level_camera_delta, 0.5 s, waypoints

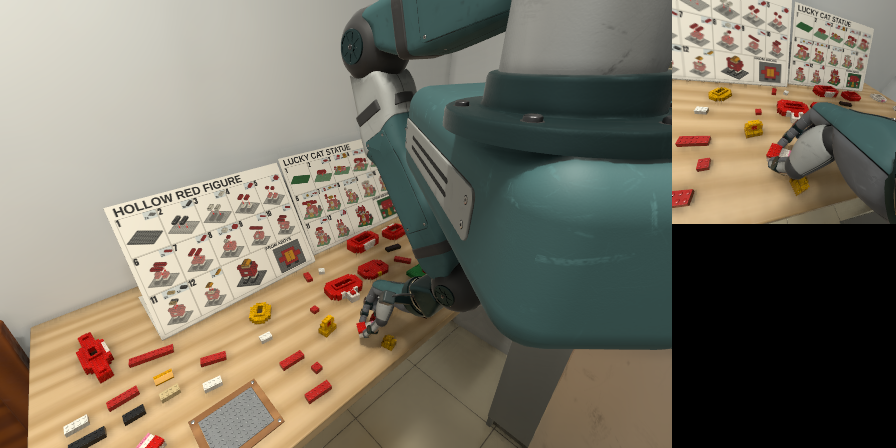R 47 477 467, -46 89 -6, -13 0 99, 9, tips 15 30 124, 16 64 125, 7 44 66. Base. Camera 533, -1 47 88, 100 3 0

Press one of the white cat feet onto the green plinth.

R614478593501554504491t501510497i501489497m500501498
